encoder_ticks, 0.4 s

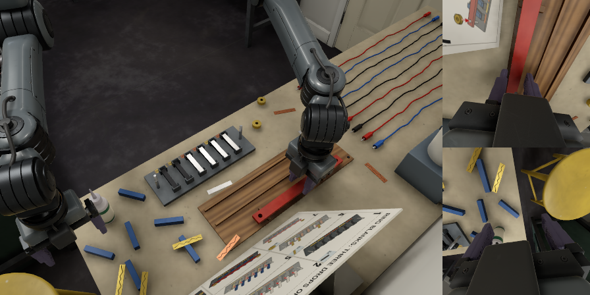R joints -3 -1 11 94 -3 -91 -17, 407 -312 104, 0 0 -100, 15 -99 0, 94. L joints 13 3 -11 66 -26 -77 -46, 482 180 43, 1 0 -100, -99 -16 -1, 34. Torso joints 756. Base. Camera 747 -177 710, -53 28 -80, 47 88 0
2012,2041,2170,3117,2019,1013,1859,94,2201,2087,1926,2796,1758,1174,1525,34,756,0,0,2048

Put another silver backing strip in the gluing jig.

2012,2042,2170,3117,2019,1012,1859,94,2037,2096,1993,3037,1812,1169,1640,34,756,0,0,2048
